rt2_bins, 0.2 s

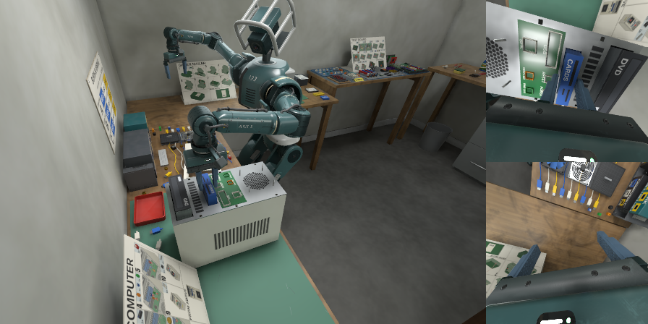R 401 -387 321, 0 -1 -100, 86 50 0, 110. L 467 539 274, 0 0 -100, 100 0 0, 33. Base. Camera 572 1063 759, -30 -74 -60, -93 37 2

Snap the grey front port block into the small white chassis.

0 128 128 128 128 128 128 0 126 112 148 128 128 126 87 128 128 128
